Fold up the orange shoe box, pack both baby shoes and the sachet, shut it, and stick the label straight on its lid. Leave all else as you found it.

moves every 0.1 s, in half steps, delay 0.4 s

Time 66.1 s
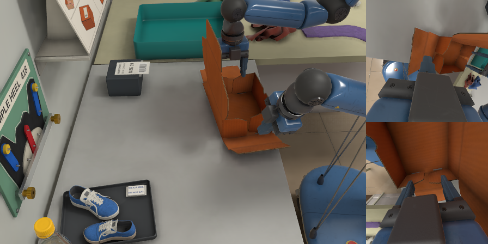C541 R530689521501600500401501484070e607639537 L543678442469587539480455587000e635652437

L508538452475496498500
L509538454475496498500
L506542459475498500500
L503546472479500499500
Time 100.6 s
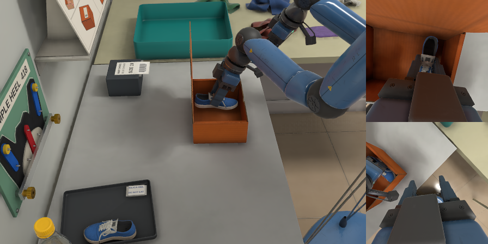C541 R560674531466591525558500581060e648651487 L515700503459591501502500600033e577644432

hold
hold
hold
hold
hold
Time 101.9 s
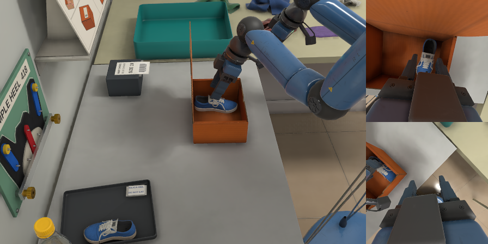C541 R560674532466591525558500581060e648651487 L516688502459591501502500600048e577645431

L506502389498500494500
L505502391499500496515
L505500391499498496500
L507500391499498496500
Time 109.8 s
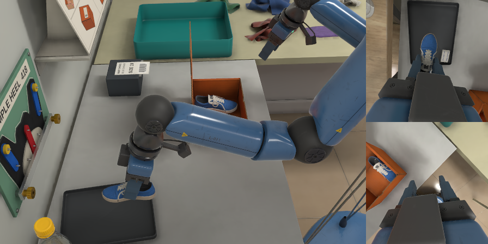C541 R560674532466591525559500581060e648651487 L464680399469595500500500600030e557645398

L594494558
L599496546
L602498535501502498500
L605500528
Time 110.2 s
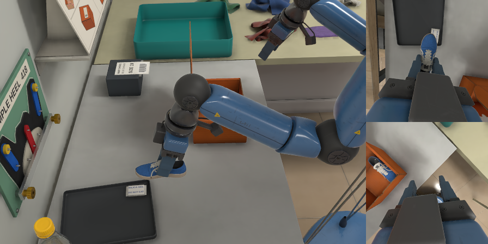C541 R560674531466591525558500581060e648651487 L482679414468595500501501600030e573650401

L602502527
L589502547
L569500573
L537500594
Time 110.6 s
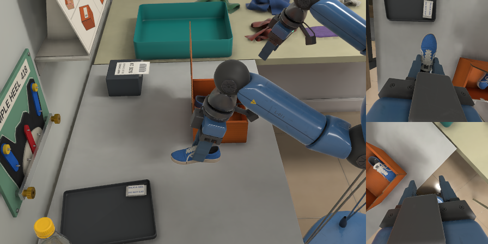C541 R560674532466591525558500581060e648651487 L503678423469595500501500600030e590653400

L511502605
L498502610
L496500611
L495498609
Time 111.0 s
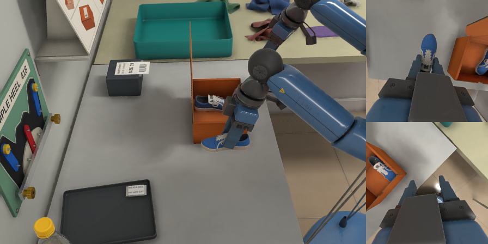C541 R560674531466591525558500581060e648651487 L521678435469595500502500600030e601652394

L496504604
L496528588
L496556565
L497576534
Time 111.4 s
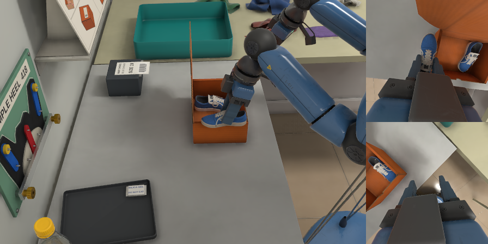C541 R560674532466591525558500581060e648651487 L520678459469595500501500600030e590652403

L498580509
L498568499
L497552497
L496538499
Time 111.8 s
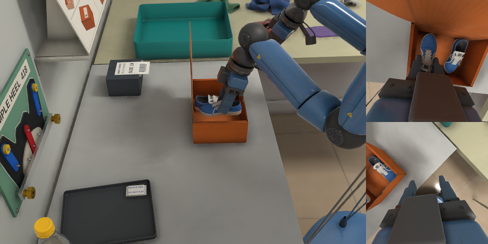C541 R560674532466591525558500581060e648651487 L520686476469595500501500600030e583651413

L496526499500500500515
L498514501
L500504500
hold
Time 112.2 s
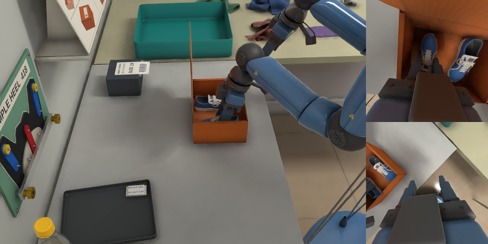C541 R560674531466591525558500581060e648651487 L519700476469595500501500600030e584651412

hold
hold
L500470500
L501438498
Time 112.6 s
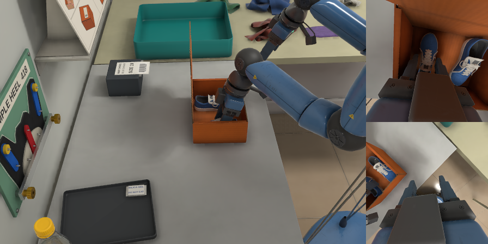C541 R560674531466591525558500581060e648651487 L518703476469595500501500600045e584651412

L508418492
L515412478
L515426448
L512450420499500502500
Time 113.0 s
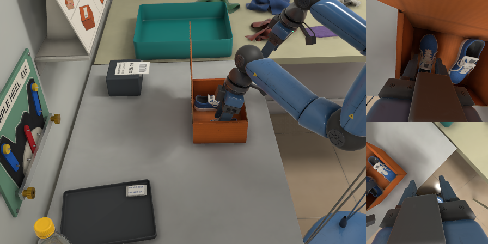C541 R560674532466591525558500581060e648651487 L518698476469595501501500600045e584651412

L508474403
L504492396
L502500396
L500500397
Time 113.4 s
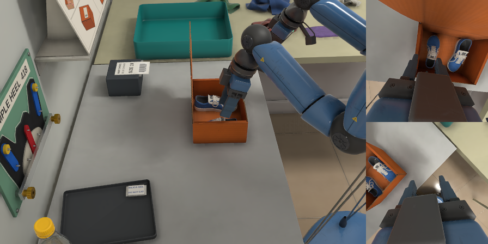C541 R560674532466591525558500581060e648651487 L521683471469595501502500600045e585651410

L492500399
L480500402499498502500
L453500417499496502500
L426500439501492502500
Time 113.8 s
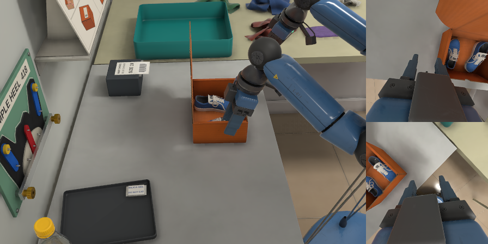C541 R560674531466591525558500581060e648651487 L522680446468595501502500600045e595653398

L405500463500490500500
L397502479498490501500
L393504487498492501500
L396508488498492501500
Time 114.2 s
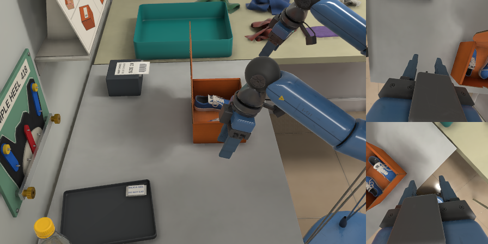C541 R560674531466591525558500581060e648651487 L515680427467595500500500600045e603652394

L399512485500490500500
L400516483501490502500
L403528484501492502500
L411542484500492500500
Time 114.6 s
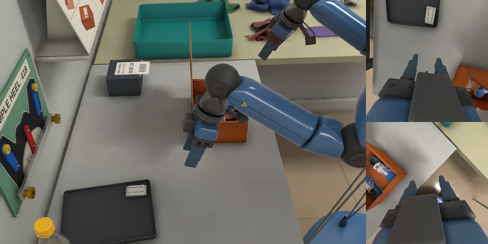C541 R560674532466591525558500581060e648651487 L492681422468595498493500600045e586652401

L431564489
L453578494
L479554497499500502500
L494518500
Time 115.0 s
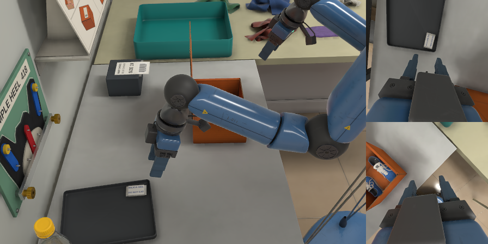C541 R560674531466591525558500581060e648651487 L471686418468595496486500599045e568649404

hold
hold
L496516501
L492532500
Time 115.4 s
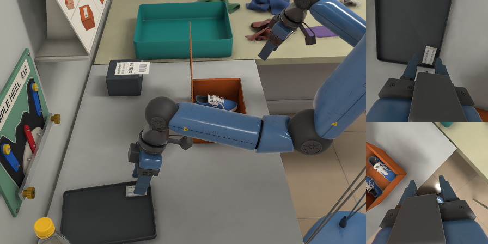C541 R560674531466591525558500581060e648651487 L463698416468595495485500599045e560646405

L491530498
L493520498
L496510499
hold
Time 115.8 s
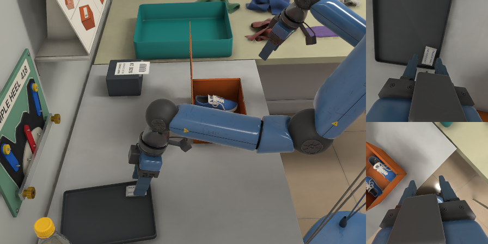C541 R560674531466591525558500581060e648651487 L462701416468595495485500599045e560646405

hold
L502500499500500500467
hold
L500500500
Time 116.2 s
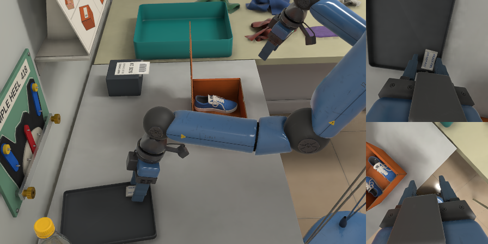C541 R560674531466591525558500581060e648651487 L460705416468594495485500599045e558645405

hold
hold
hold
L500496500
L500476500
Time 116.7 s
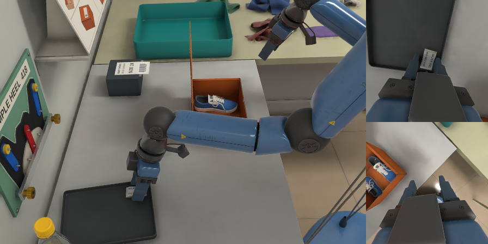C541 R560674531466591525558500581060e648651487 L461705416468594495485500599034e558645405

L500454500
L502444499
L502446499
L500466500
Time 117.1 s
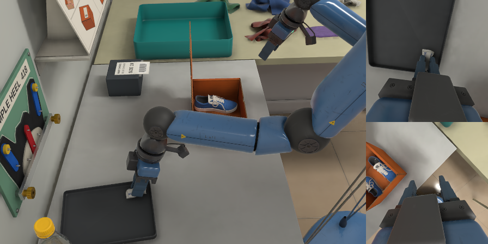C541 R560674531466591525558500581060e648651487 L461705416468594495485500599013e558645405

hold
L500500500
hold
hold
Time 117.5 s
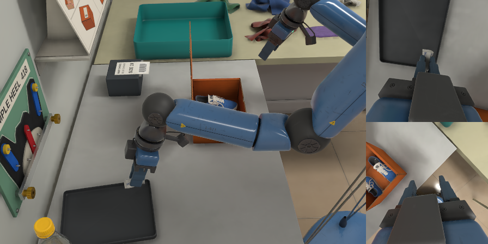C541 R560674531466591525558500581060e648651487 L461694416468594495485500599013e558645405

L526466506500504500500
L556438510500506500500
L581446516500508500500
L598470520500508500500
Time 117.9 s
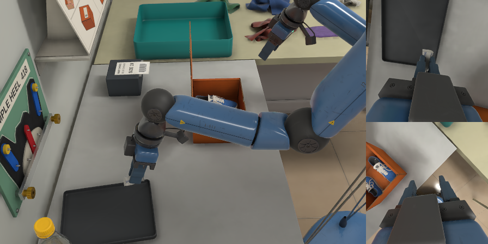C541 R560674531466591525558500581060e648651487 L461692416468594495485500599013e558645405

L606484520500508500500
L608490517500508500500
L609494515502508499500
L609496515501508498500
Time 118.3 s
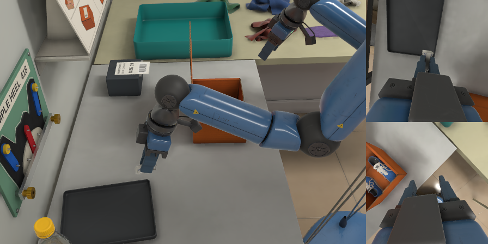C541 R560674531466591525558500581060e648651487 L471683418467594496489500599013e566648404

L610496517499508498500
L606498524500508500500
L589500549500506500500
L567502573499504498500
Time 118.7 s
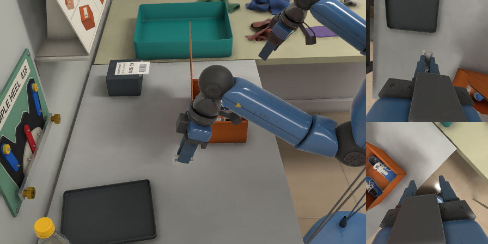C541 R560674532466591525558500581060e648651487 L494681422467594499495500600013e586652401

L535502594
L509500605
L496500611
L494500611
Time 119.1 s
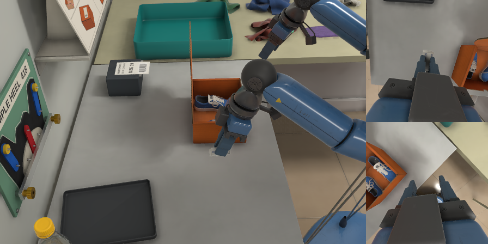C541 R560674531466591525558500581060e648651487 L516680429467594500501500600013e603652394

L493498609
L495498609
L493498609
L492504605
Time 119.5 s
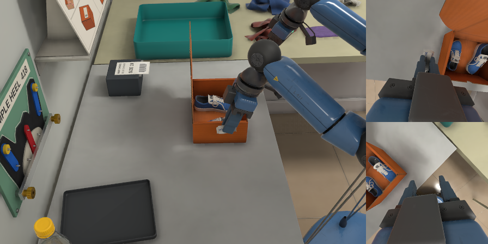C541 R560674531466591525558500581060e648651487 L521680450467594500501501600013e594653399

L495528590
L497554567
L499574535
L501580510
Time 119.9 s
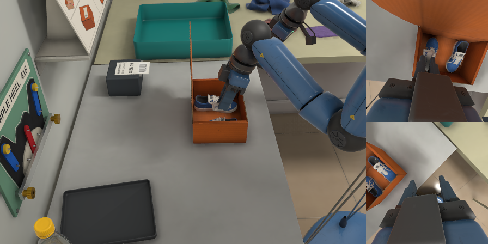C541 R560674531466591525558500581060e648651487 L519680474467595500501501600013e583651414

L501570498
L501552496
L499538498
L500528500502500501519
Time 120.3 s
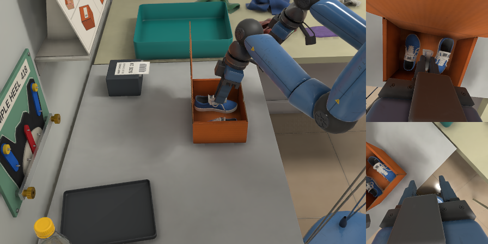C541 R560674532466591525558500581060e648651487 L518691490468595500501501600013e579648423

L500514500
L499504498500500500500
hold
hold
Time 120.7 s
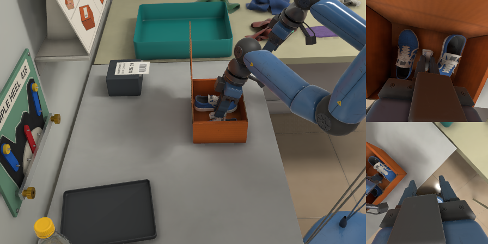C541 R560674531466591525558500581060e648651487 L518703490468595500501500600013e580648422

hold
hold
hold
L502470499
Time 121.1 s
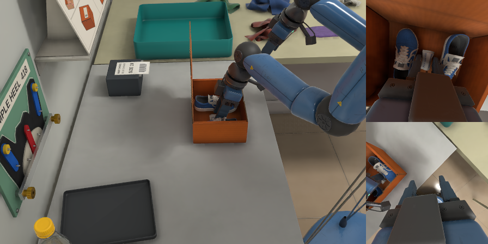C541 R560674532466591525558500581060e648651487 L518705489467594501501500600030e580648421

L502440499
L506418500
L513408501
L515404500
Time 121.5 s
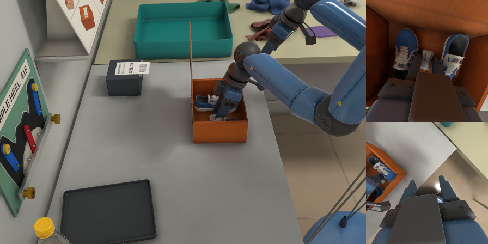C541 R560674532466591525558500581060e648651487 L518705489467595500501500600032e580648421

L513410501
L506446500
L502482499
hold
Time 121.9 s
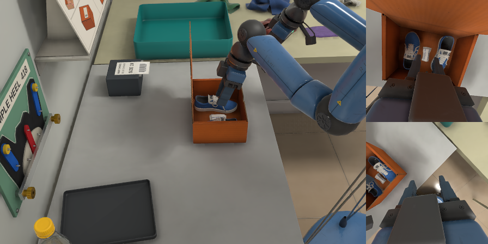C541 R560674531466591525558500581060e648651487 L520686489467594501501499600032e580648422

hold
B500500501
B501495507
B502487519
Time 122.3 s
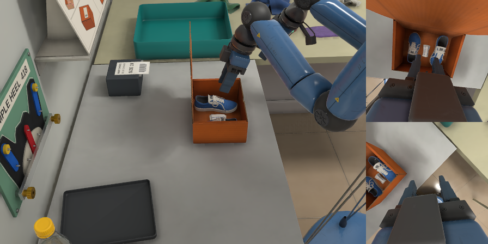C541 R560674532466591525558500581060e648651487 L521676489467594501501500600032e579648424

B504478533
B506470545
B508463554
B509458563
B510454569
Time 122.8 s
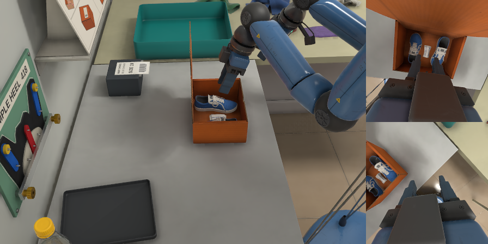C541 R558674531465591524556500583060e648651489 L521676488467595500499500600032e580648425

B510452573
B511452574
B511454572
B510456568
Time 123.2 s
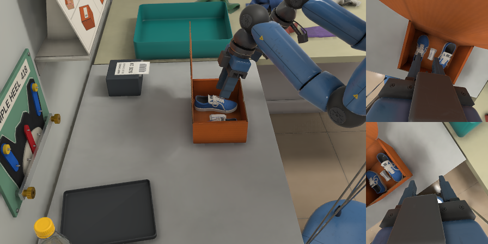C541 R552674530462591519545500589060e645651503 L520676482468594495485500599032e589648428

B508460561
B507466552
B505474540
B503482528
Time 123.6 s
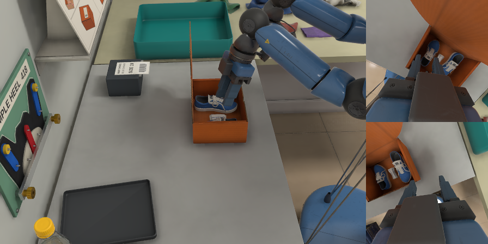C541 R539674526459591509521500598060e637651520 L520676472470594487461500592032e599648435

B502490515
hold
hold
hold
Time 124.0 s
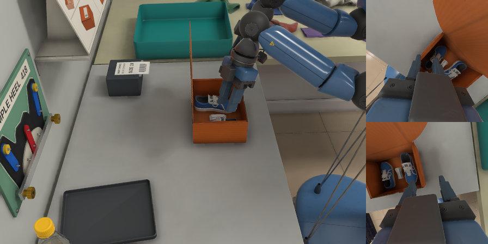C541 R531674522458591502505500600060e629651532 L522676465472594482447500585032e606648441

hold
hold
hold
R493494506497486503500 L498494494503514505500
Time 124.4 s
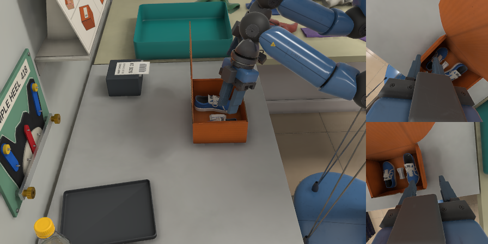C541 R530674520458591501502500600060e628651533 L522677464473594482444500583032e606648442

R488488511492472508500 L499490488504528509500
R487484514490466511500 L500488485505534511500
R489484513492466510500 L498488486507536511500
R487486514492466508500 L496488486507534511500
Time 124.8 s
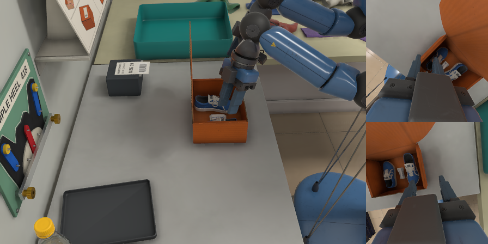C541 R530674520458591501502500600060e628651533 L522676463473594482444500583032e606648442

R487488514490466509500 L496488486505534511500
R485488514490468509500 L496488486505534511500
R485488512492468508475 L497490488507534511500
R487488512492466508500 L497490488507534511500
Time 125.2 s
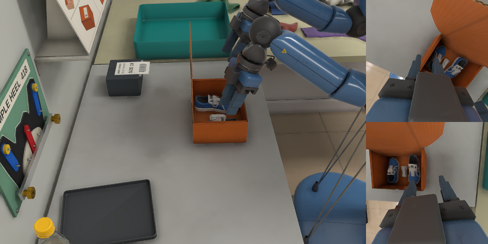C541 R527671523454587485479505598060e628651536 L521674461463593494466493594032e613650438

R487488514492466508500 L496488486507534511500
R485488514490468509500 L496488486507534511500
R487490512490468509500 L495490487505534511503
R487492512492468508500 L493490489505532511500
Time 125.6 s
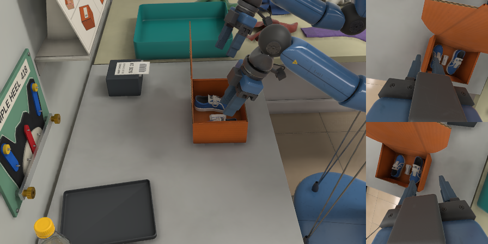C541 R524669526454583467454510588060e625650539 L521672458455589509492486599032e618651434

R487490512492466510500 L493490489507532511500
R487490512492466510500 L495490487507534511500
R488492511492468508500 L495490489505534511500
R487494512490468509500 L493492489505534511500
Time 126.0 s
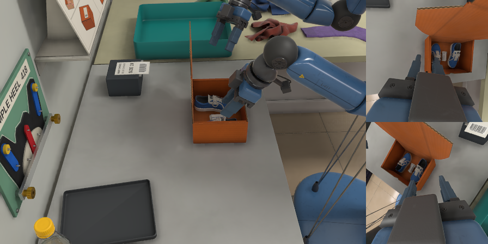C541 R521666529459577450433512573060e619648543 L520669455453584525520482596032e620652431

R487492512490466509500 L493492489507534511500
R487492514492466508500 L494492491507534511500
R487494514492468508500 L494492491507534511500
R485494514492468508500 L493492489507534511500
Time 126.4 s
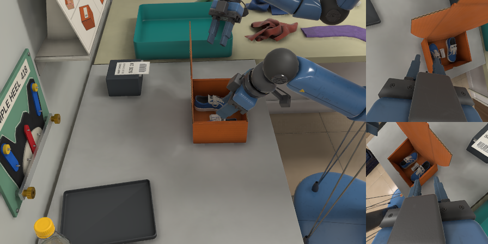C541 R518664531469571436416510553035e611645547 L518667453454579541545481587035e619651430

R485494514492466508500 L491492490505534511500
R485494514492466508500 L491494490505534511500
R487494512492470508500 L491494490507534511500
R494496508495482505500 L491494488507534511500
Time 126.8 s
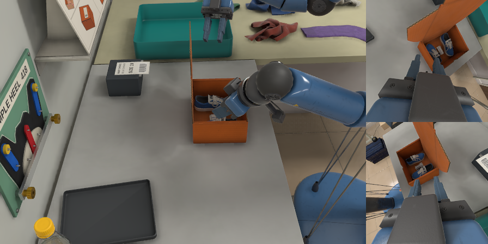C541 R516663534480565426406508532035e600639553 L517666451460574554565481574035e614651427

R499498502499494502500 L491494488505534511500
L491492488505532511500
L493492487507532511500
L491494488507534511500
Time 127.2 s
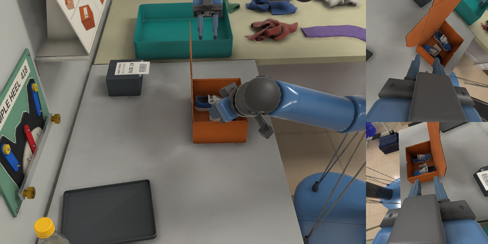C541 R512662537498558418400502504035e588629558 L515664448471567568585485551035e607648424

L491494488505534511500
R500500500 L491496488504534509500
L491496488504532509500
L494496493503520505500
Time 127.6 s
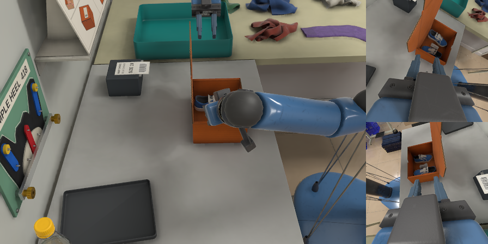C541 R512662537499557418400501501035e587628558 L513663446484562577596491527035e597644420

L499498498501506502500
hold
L502498499
hold
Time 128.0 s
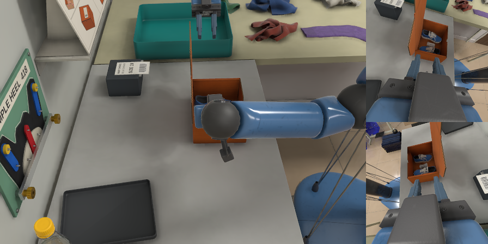C541 R512662537499557418400501501035e587628558 L510662443500558582600498501035e587638417

hold
hold
R501498498 L499500498
hold
